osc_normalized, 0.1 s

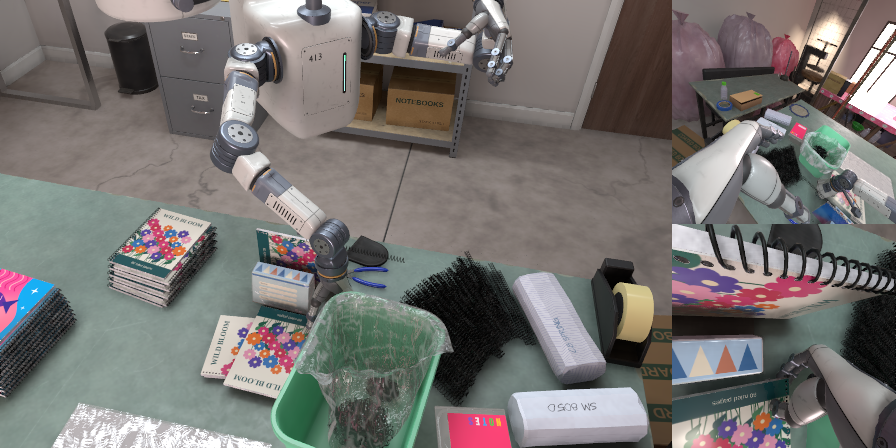R 527 -266 28, 14 -61 -78, 2 79 -61, 28, tips 15 26 125, 23 68 126, 7 68 125, -10 40 66, -22 39 60. L 433 127 483, 13 -79 -60, -98 -18 3, 96, tips 15 12 123, 21 -106 124, 4 -106 125, -13 -107 122, -28 -104 102. Camera 1192 -614 977, -64 38 -66, 50 86 0

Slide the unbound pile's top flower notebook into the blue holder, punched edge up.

[0.000, -0.027, -0.001, 0.000, 0.000, 0.000, 0.43, 0.000, 0.000, 0.000, 0.000, 0.000, 0.000, 0.000, 0.000, 0.000, 0.000, 0.000, 0.000, 0.000, 0.000, 0.000, 0.000, 0.000, 0.000, 0.000, 0.000, 0.000, -1.00, 0.000, 0.000, 0.000, 0.000, 0.000, 0.000, 0.000, 0.000, 0.000, 0.000, 0.000, 0.000, 0.000, 0.000, 0.000]
